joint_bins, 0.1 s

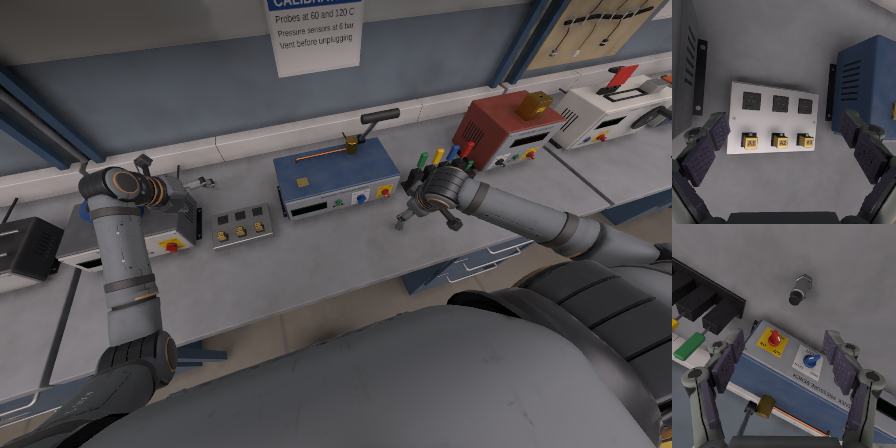R joints -21 70 134 36 -77 19, 420 -350 165, 41 -19 -89, -35 87 -35, 81. L joints 23 16 95 34 -87 -163, 623 227 187, 48 -31 -82, 10 -91 40, 106. Torso joints 878. Camera 119 -22 697, 50 -16 -85, -30 -95 0

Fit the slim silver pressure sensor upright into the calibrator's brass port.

123 121 128 118 132 138 195 128 128 128 128 128 128 255 128
